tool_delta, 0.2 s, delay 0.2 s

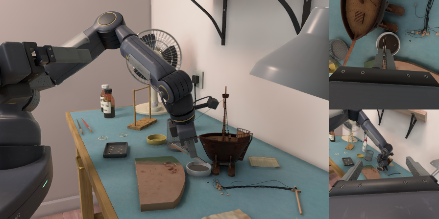R -179 62 517, 56 7 83, 77 -43 -48, 110. L 82 342 811, 24 93 27, 4 27 -96, 7. Camera 410, 0 25 97, 100 0 0

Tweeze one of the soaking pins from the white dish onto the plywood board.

R500500500 L497504512500500500502
